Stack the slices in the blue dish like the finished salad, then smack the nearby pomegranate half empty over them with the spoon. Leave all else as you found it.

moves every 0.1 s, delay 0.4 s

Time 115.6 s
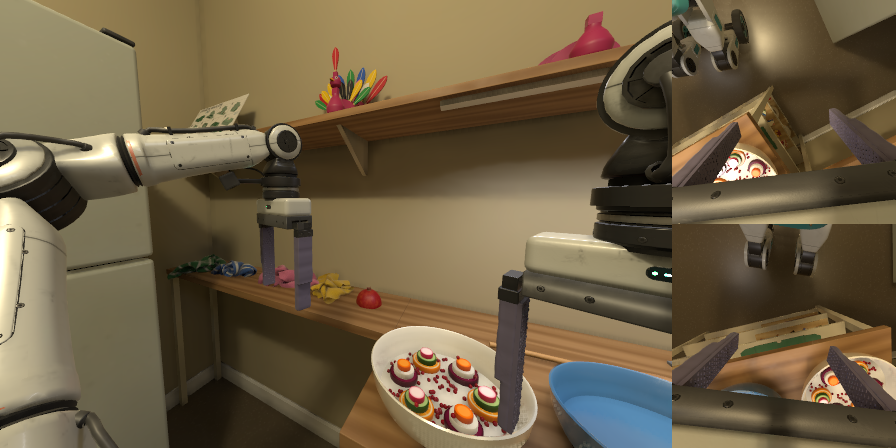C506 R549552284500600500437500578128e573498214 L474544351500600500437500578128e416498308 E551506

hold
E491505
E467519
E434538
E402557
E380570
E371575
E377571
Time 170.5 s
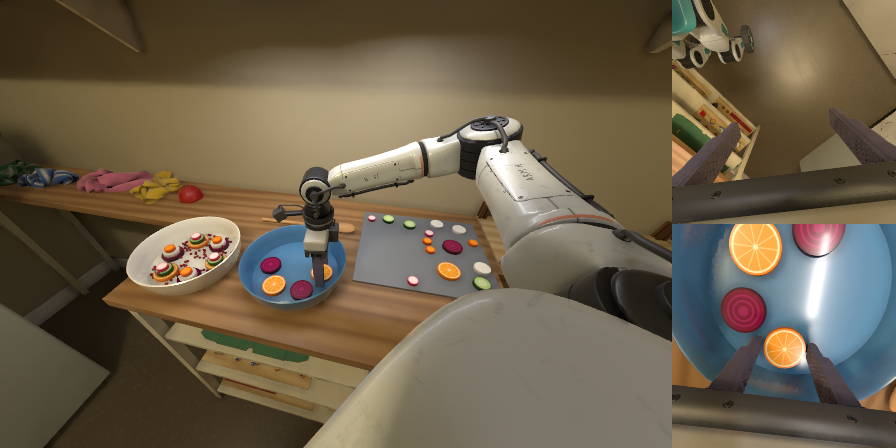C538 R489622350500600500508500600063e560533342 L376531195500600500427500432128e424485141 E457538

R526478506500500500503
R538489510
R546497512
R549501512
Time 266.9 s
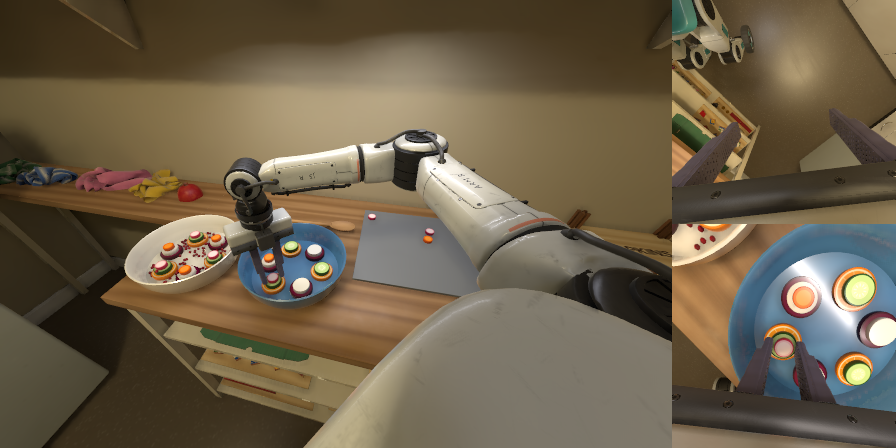C538 R459613341500600500585500553032e533539342 L376530195500600500427500432128e424485141 E457538

R545497517500504500500
R547499518500504499500
R547500518500504499500
R547501517500504500500
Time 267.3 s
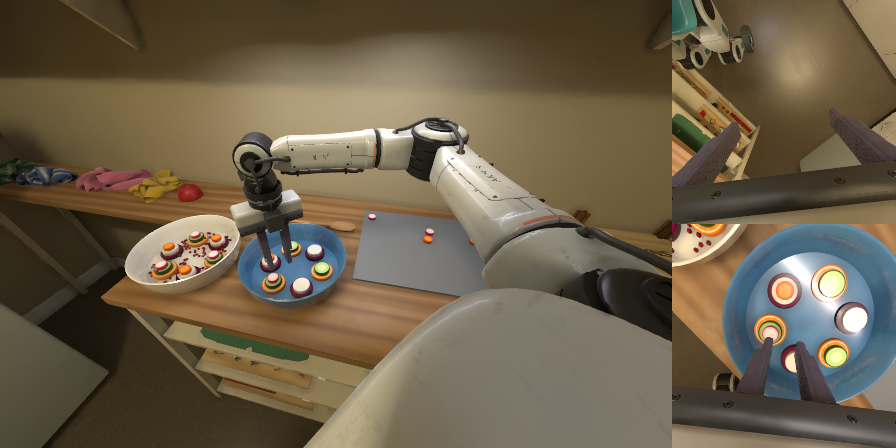C538 R467603344500600500586500551032e540535343 L376530195500600500427500432128e424485142 E457538

R547501517500504500500e543500489
R548500518500504499500
R548500518500504499503
R548500518500504499500
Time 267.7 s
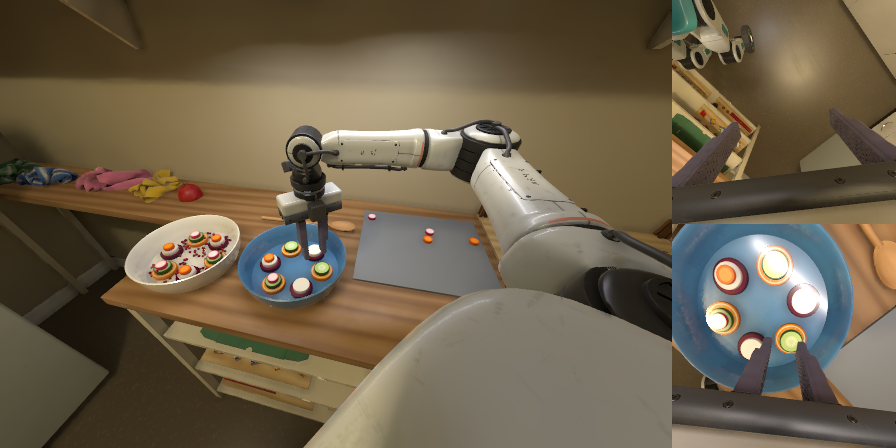C538 R488603352500600500589500546035e560536342 L376530195500600500427500432128e424485141 E457538

R547500518500504499500
R547501518500504500504
R548501518500504500500
R548500518500504499500
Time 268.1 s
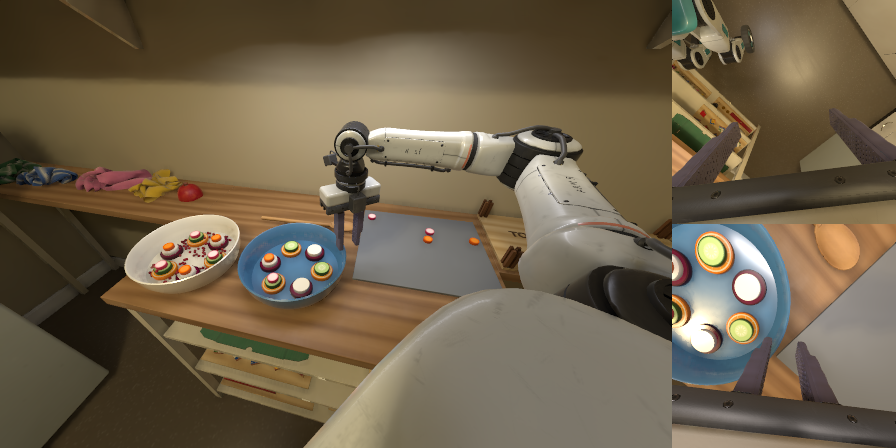C538 R509603359500600500592500540035e578537336 L376529195500600500427500432128e424485141 E457538

R547500518500504499500
R547501518500504499500
R548501517500504499503
R548500517500504500500
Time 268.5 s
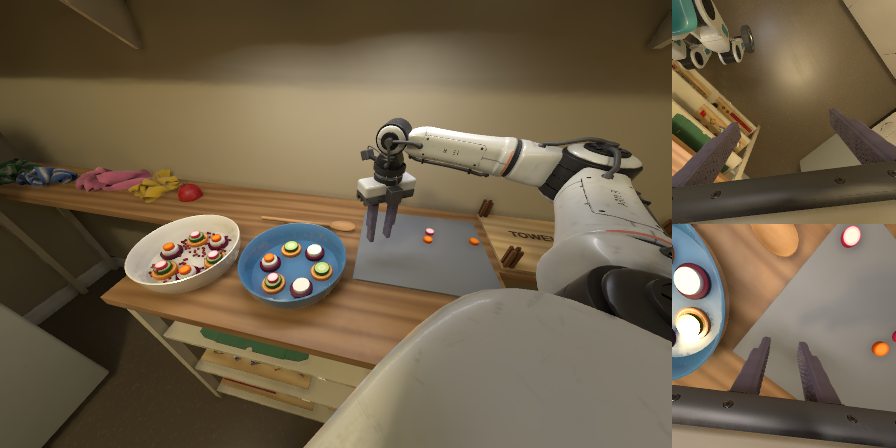C538 R530603367500600500594500535039e592539328 L376529195500600500427500432128e424485141 E457538

R547500518500504500500
R545500517500504499500
R536500514501503499500
R525500510501502500500
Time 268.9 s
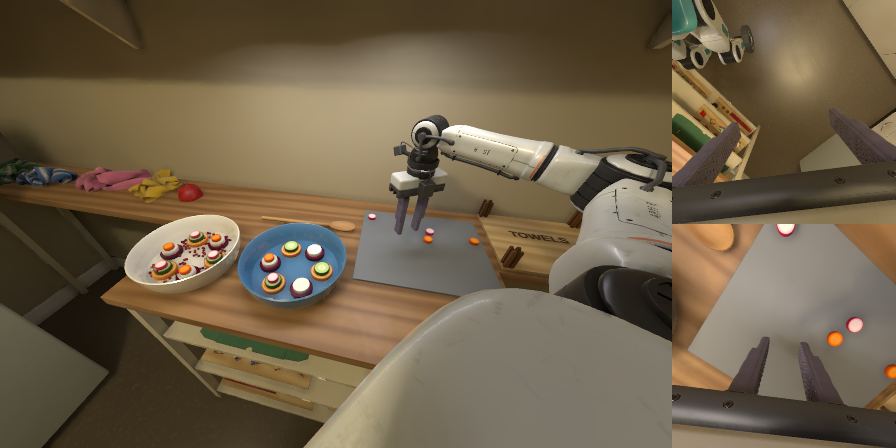C538 R551603375500600500596500529042e601541321 L376529195500600500427500432128e424485141 E457538

R513500505
hold
hold
hold
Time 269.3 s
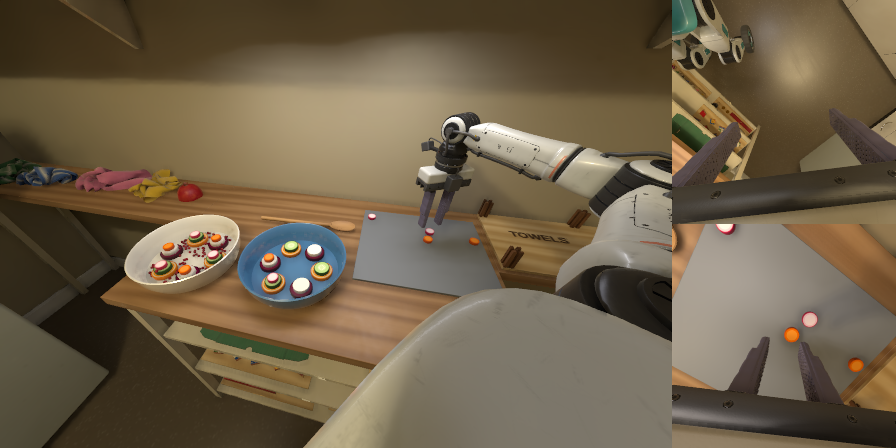C538 R569603382500600500597500524042e605541316 L376529195500600500427500432128e424485141 E457538

hold
hold
R500511500
R500523500
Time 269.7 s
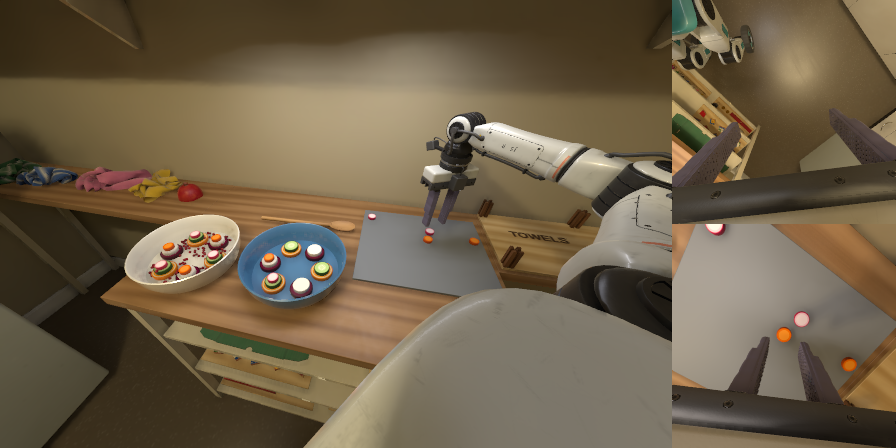C538 R571603383500600500597500523042e605541316 L376529195500600500427500432128e424485141 E457538

R500531500
R500533500
R500527500
R500517500
R501508500
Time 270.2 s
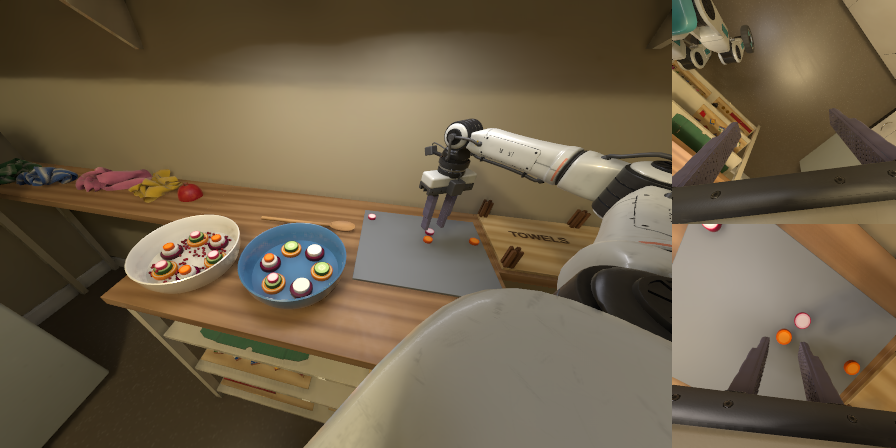C538 R571608383500600500597500523042e605541316 L376529195500600500427500432128e424485142 E457538

hold
R500500500
R500500500500500499497
hold
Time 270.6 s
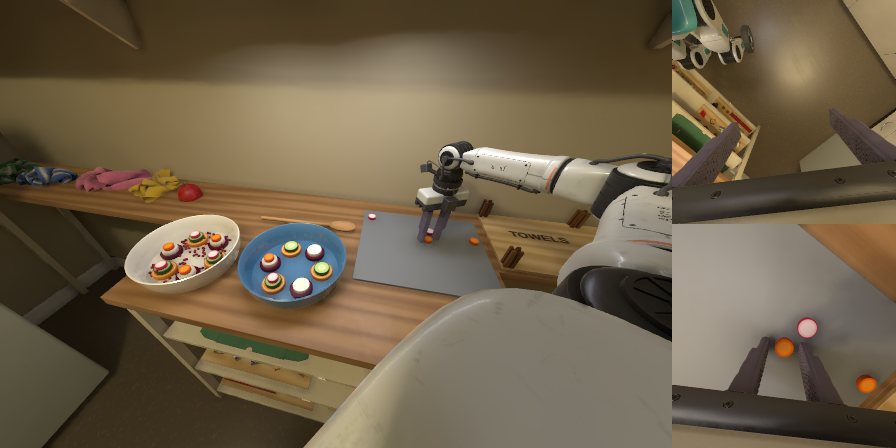C538 R571620382500600500597500523042e605541316 L376529195500600500427500432128e424485141 E457538

hold
hold
R500500500500500500496
hold
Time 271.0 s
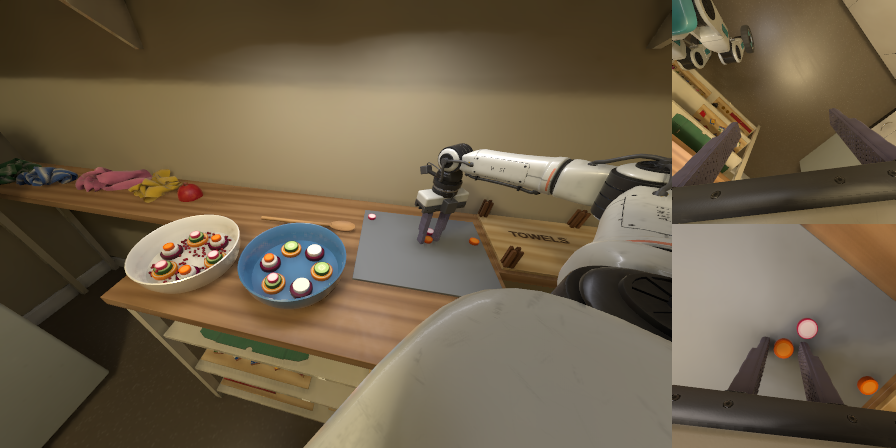C538 R571620383501600500597499523042e605541316 L376529195500600500427500432128e424485142 E457538

R500500500500500500497
hold
R500500500500500500497
hold
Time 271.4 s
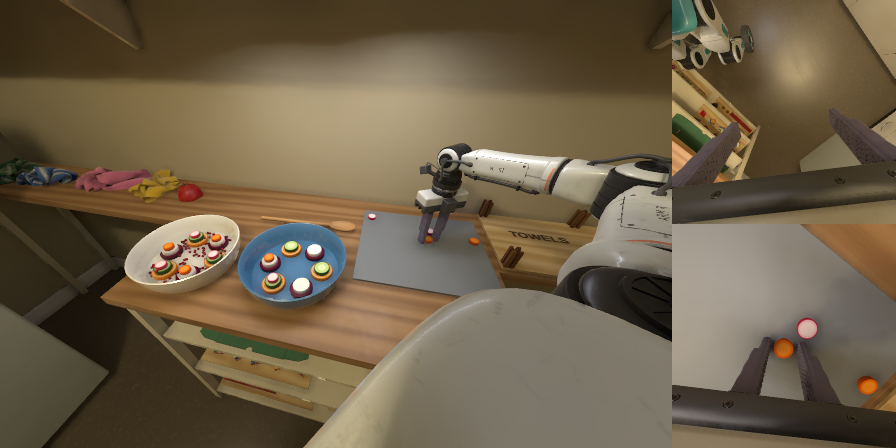C538 R571620383501600500597499523038e605541316 L376529195500600500427500432128e424485141 E457538

R500500500500500500497
hold
R500500500500500500497
hold
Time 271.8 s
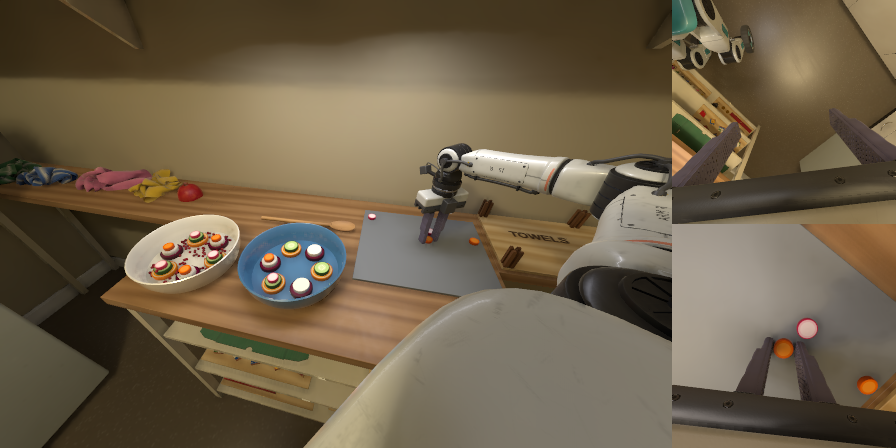C538 R571620383501600500597499523032e605541316 L376529195500600500427500432128e424485141 E457538

R500498500
R499492499
R496485498e502504498 Le499500500
R487477494
R476471489
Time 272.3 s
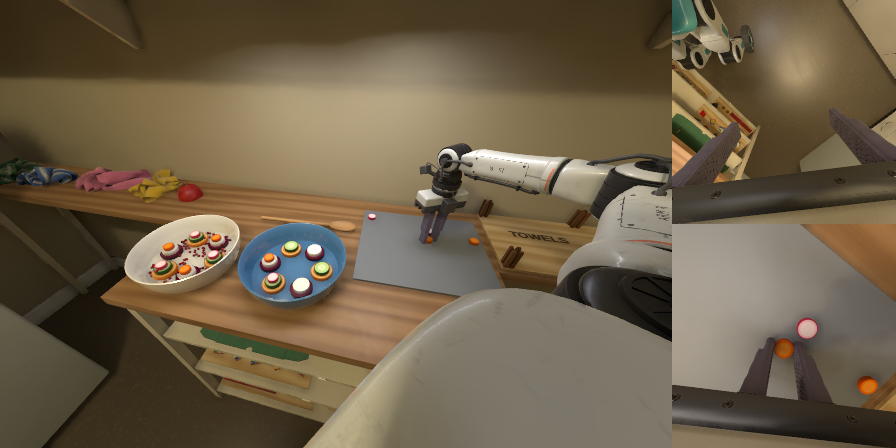C538 R571620383501600500597499523027e605541316 L376529195500600500427500432128e424485141 E457538

R467472484
R460475481
R457484479
R455492478499499501500
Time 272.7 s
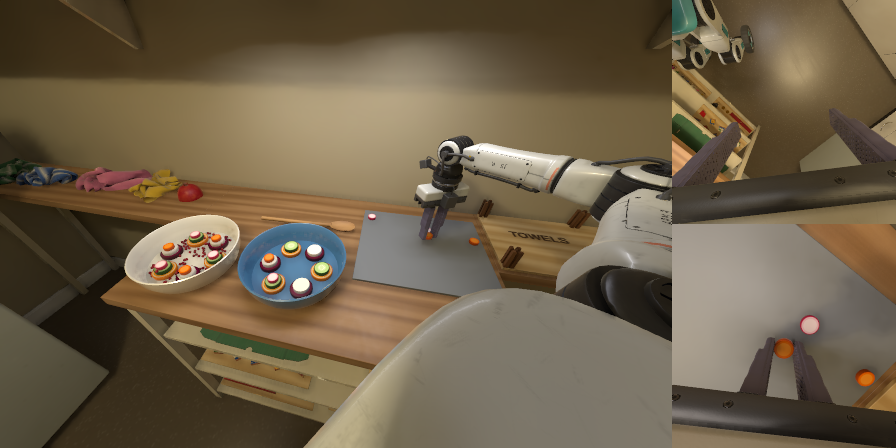C538 R568614381501600501597499523027e605542316 L376530195500600500427500432128e424485141 E457538

R454498478
R452500477
R452501477
R452502477500499500500
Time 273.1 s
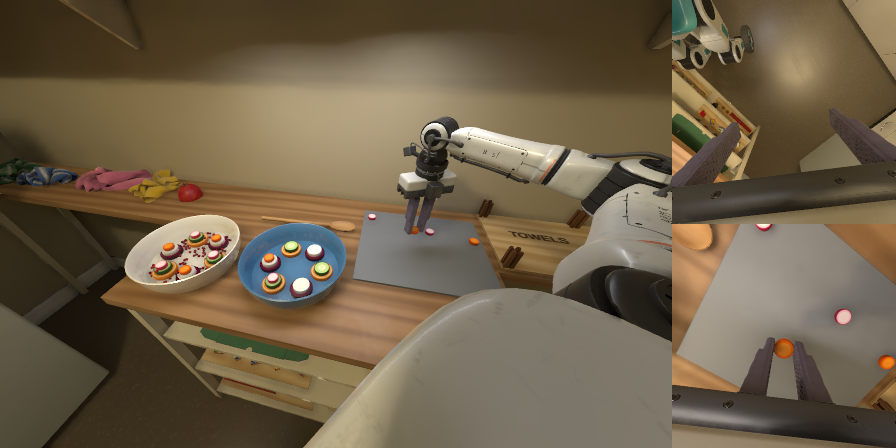C538 R552604373501600501597499523027e603541318 L376530195500600500427500432128e424485141 E457538

R452501477
R453501477e470493519
R453501477499499501500e466491519
R452500477
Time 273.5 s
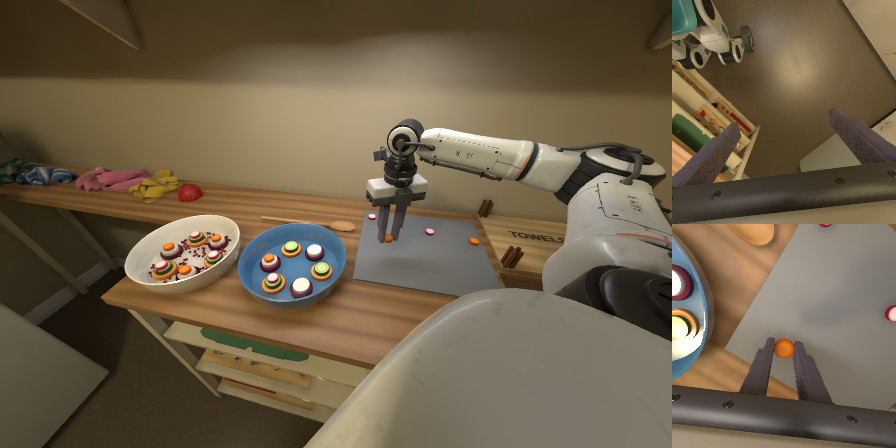C538 R531603363501600500597499524027e596540326 L376530195500600500427500432128e424485141 E457538

R453501477
R453501477
R452501478500499500500
R454501478
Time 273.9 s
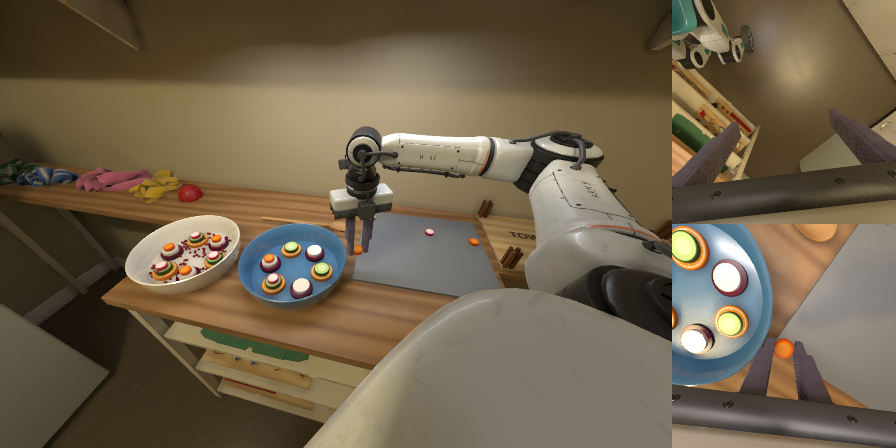C538 R510604353501600500597499525027e582537335 L376530195500600500427500432128e424485141 E457538

R464501482
R475500488
R487500494e490497501
R496500498e498497500
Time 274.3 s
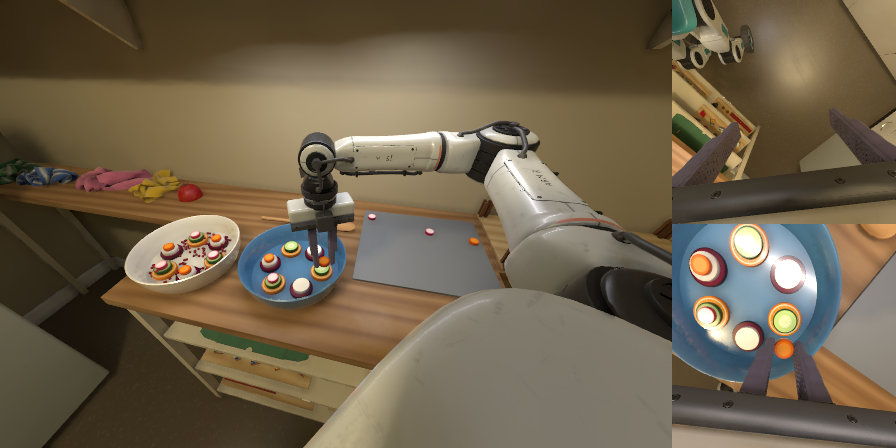C538 R488604343501600500596499526027e563536342 L376530195500600500427500432128e424485141 E457538

Re502499500
R500500500500499501500
hold
R500501500
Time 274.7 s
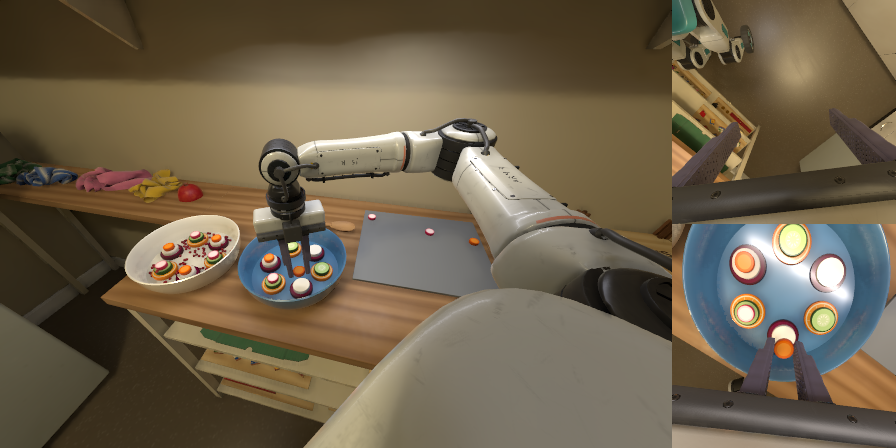C538 R477605337501600500596499526027e551535343 L376530195500600500427500432128e424485141 E457538

R501507501
R501515501
R501520500
R500521500
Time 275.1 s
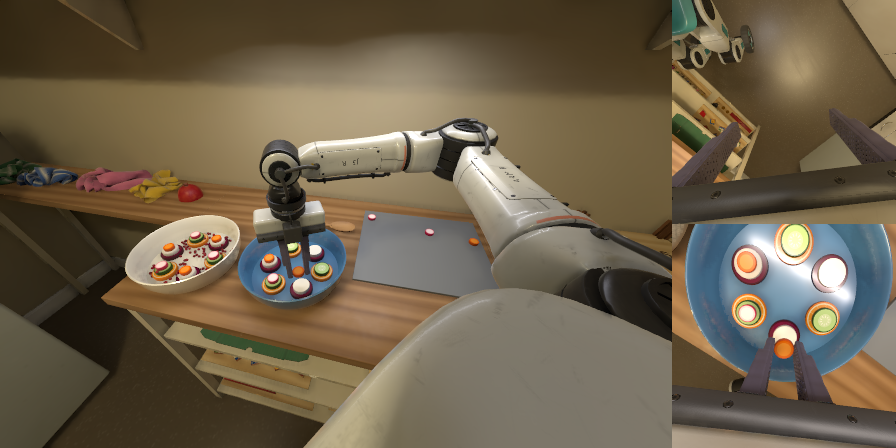C538 R476605337500600500596500527027e551535343 L376530195500600500427500432128e424485141 E457538

R500517500500500501500
R500511500500501501504
hold
R500501500500500500500
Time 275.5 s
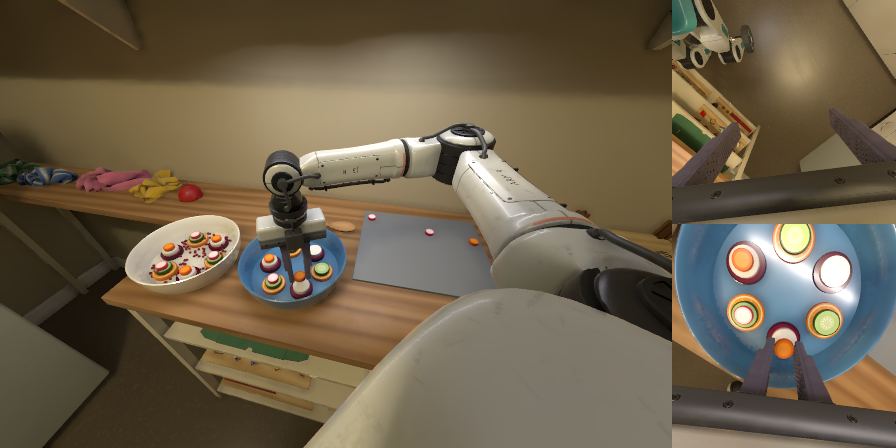C538 R477610337500600500596500527027e551537343 L376530195500600500427500432128e424485141 E457538

hold
R500499500
R500492500
R500483501
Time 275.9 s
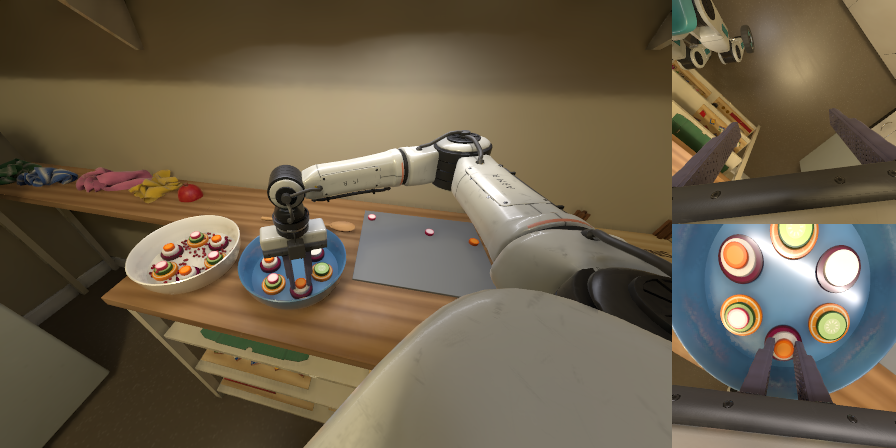C538 R477616337500600500596500526031e551540343 L376530195500600500427500432128e424485141 E457538

R504474505500499500500
R509470513500498500503
R519480526500498500500
R526493537500497499504
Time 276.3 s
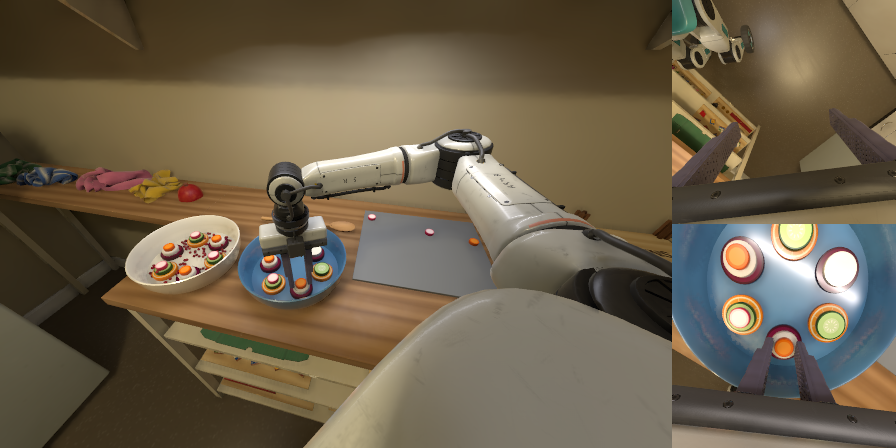C538 R477613337500600500596500527031e552539343 L376530195500600500427500432128e424485141 E457538

R530499542500496499500e526498495
R532501544500495500500
R532500544500495500500
R532501544500495500503
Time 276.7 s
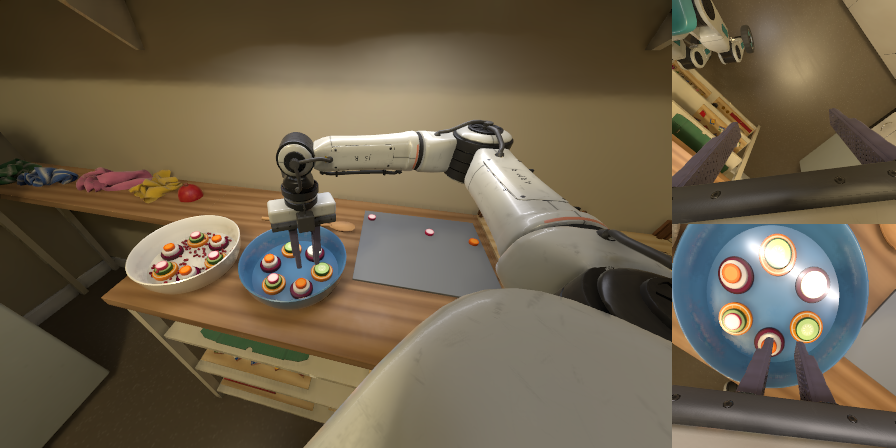C538 R483603346499600500596500529035e557536343 L376530195500600500427500432128e424485141 E457538

R531501545501495500500
R531501544501496499500
R532501544501496499500
R531501544501495500500
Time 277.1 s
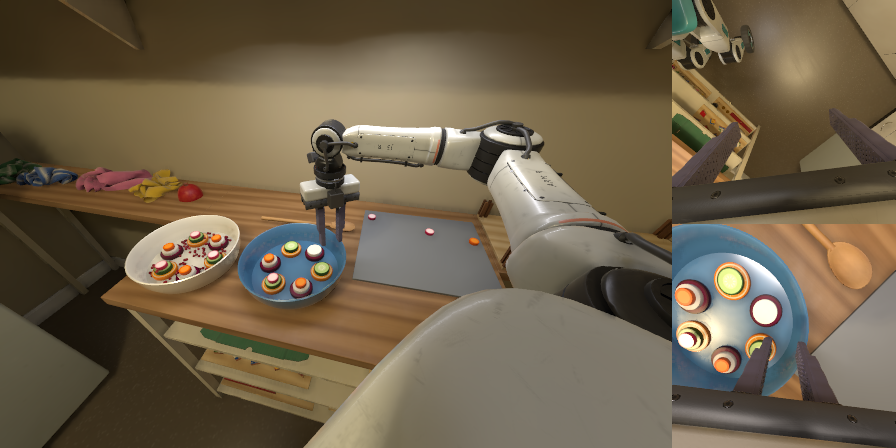C538 R497603365500600499593501536038e567536340 L376530195500600500427500432128e424485141 E457538

R531501544501495500500
R531500545501495500504
R531500545501495500500
R530501543501495499500
